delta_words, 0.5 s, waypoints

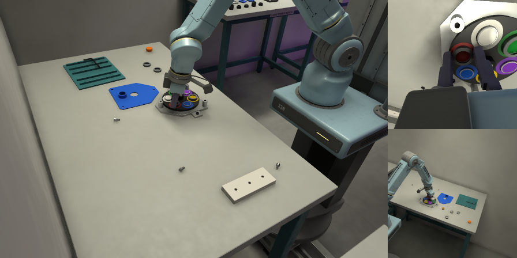R -33 509 763, -15 99 1, -3 -1 100, 30. Base. Camera 543, 4 62 78, 100 -6 0

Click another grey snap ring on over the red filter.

R right 1 down 1 tipaway 0 close 2 B500500500
